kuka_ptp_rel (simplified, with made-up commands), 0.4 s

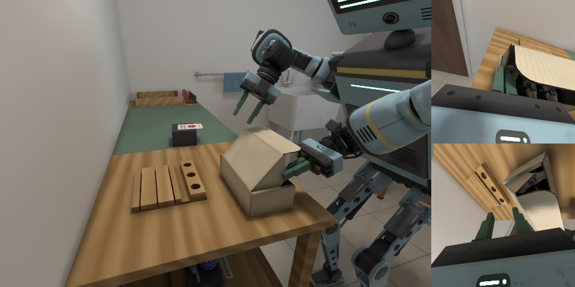R joints 147 30 -108 111 76 -67 14, 570 -89 209, 57 10 -81, -79 35 -51, 40. L joints 136 20 -130 129 -164 91 132, 534 102 106, 94 1 -35, 2 -100 3, 2. Torso joints 367. Base. Camera 835 487 375, -27 -89 -38, -96 29 0

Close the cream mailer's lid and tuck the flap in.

R: PTP_REL {A1 2.25, A2 -7.77, A3 -0.02, A4 -1.80, A5 8.56, A6 -5.41, A7 -14.38}
L: PTP_REL {A1 0.05, A2 -0.06, A3 0.08, A4 -0.02, A5 0.11, A6 0.02, A7 -0.06}
L: GRIP(2.9)
